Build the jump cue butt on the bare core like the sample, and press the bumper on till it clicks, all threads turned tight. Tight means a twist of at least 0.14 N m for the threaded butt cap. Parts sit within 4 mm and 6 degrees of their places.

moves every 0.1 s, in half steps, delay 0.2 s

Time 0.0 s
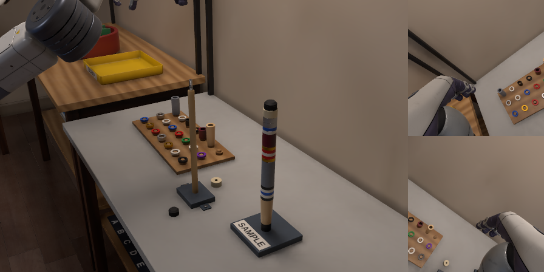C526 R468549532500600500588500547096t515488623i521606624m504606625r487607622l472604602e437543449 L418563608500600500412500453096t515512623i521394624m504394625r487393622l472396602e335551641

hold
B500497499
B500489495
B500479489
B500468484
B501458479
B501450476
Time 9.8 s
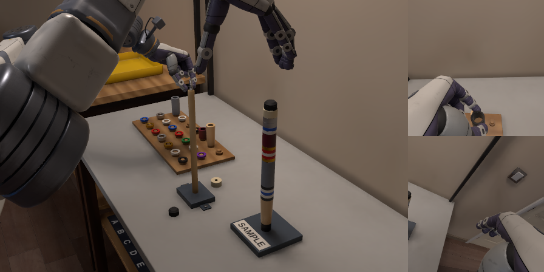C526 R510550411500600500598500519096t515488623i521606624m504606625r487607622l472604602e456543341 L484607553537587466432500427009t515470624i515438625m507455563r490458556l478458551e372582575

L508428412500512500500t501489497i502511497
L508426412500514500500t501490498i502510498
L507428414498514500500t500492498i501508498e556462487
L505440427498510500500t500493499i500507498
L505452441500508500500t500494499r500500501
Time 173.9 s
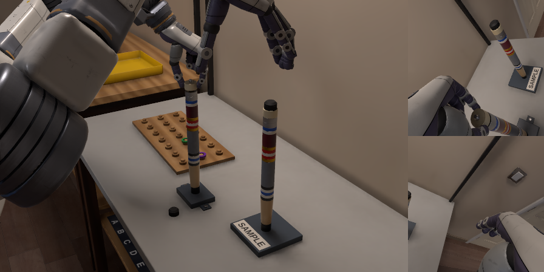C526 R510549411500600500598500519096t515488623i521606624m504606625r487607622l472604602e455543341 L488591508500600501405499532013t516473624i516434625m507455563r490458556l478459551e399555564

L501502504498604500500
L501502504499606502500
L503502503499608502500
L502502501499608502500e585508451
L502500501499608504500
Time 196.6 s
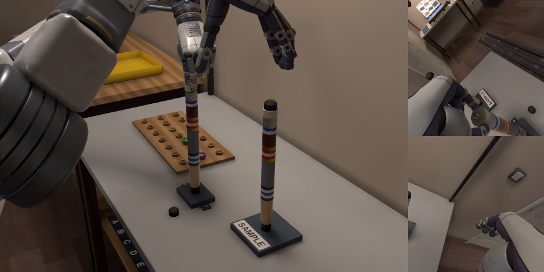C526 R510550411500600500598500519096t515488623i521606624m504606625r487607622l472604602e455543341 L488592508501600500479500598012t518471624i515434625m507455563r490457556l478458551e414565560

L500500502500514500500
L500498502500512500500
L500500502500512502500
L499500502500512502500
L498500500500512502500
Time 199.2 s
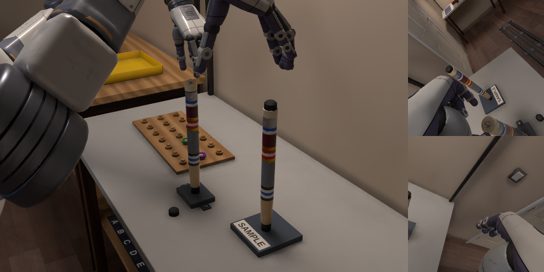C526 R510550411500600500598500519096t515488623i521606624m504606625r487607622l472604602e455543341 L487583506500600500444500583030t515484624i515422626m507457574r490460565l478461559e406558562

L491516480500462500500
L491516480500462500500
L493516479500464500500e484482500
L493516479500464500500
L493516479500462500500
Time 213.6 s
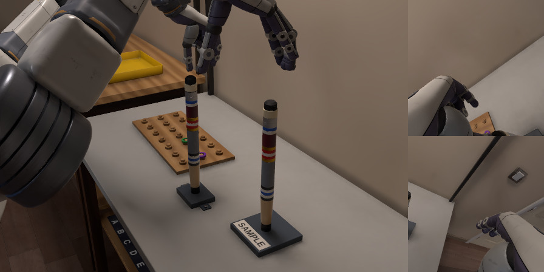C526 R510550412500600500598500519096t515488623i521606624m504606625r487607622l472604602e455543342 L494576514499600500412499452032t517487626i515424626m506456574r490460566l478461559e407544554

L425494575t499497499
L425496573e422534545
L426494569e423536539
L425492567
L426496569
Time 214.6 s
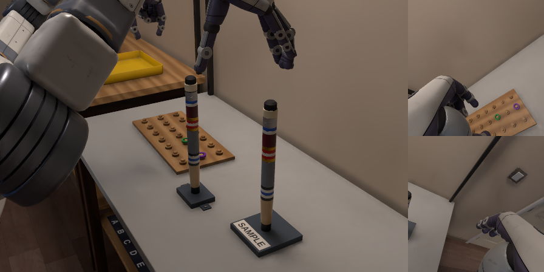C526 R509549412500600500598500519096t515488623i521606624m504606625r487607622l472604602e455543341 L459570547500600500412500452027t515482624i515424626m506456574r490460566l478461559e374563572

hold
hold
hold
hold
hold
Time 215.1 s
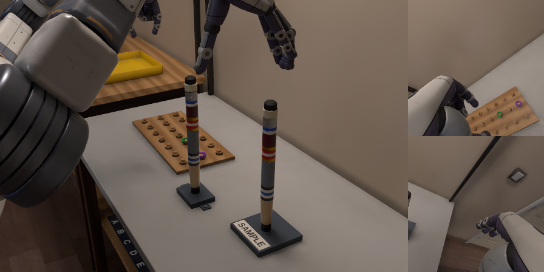C526 R510549411500600500598500519096t515488623i521606624m504606625r487607622l472604602e455543341 L458570547500600500413500452027t515482624i515424626m506456574r490460566l478461559e374563572

hold
hold
hold
hold
hold
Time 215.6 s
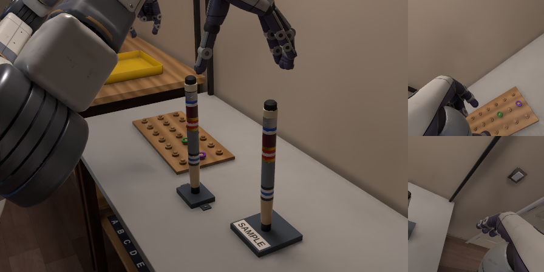C526 R510549411500600500598500519096t515488623i521606624m504606625r487607622l472604602e455543341 L458570547500600500413500452027t515482624i515424626m506456574r490460566l478461559e374563572

hold
hold
hold
hold
hold
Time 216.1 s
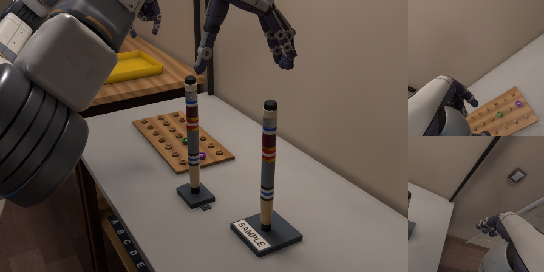C526 R510549411500600500598500519096t515488623i521606624m504606625r487607622l472604602e455543341 L458570547500600500413500452027t515482624i515424626m506456574r490460566l478461559e374563572

done
